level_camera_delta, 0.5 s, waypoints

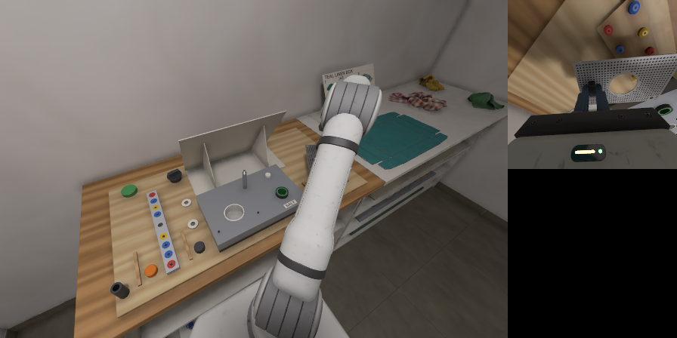R 284 533 705, -25 97 3, -8 1 -100, 12. Base. Camera 660, 0 69 73, 100 0 0

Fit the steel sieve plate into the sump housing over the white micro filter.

R440488402499429500488 B500500500
